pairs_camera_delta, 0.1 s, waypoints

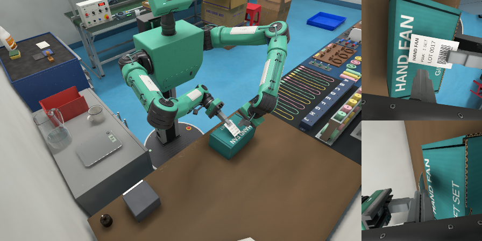R 233 10 1058, 65 73 -21, -23 46 86, 0. L 299 17 1049, -23 43 87, -64 -75 20, 0. Base. Camera 931, -5 -69 -72

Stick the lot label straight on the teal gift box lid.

R: position x=+12 y=-7 z=+17 rotation rx=-1.4 ry=+1.3 rz=-1.2 grip=-1 | L: position x=+2 y=+9 z=-1 rotation rx=-0.2 ry=-0.4 rz=-0.4 grip=+1 | base forward=-1 left=+0 turn_left=+0.0
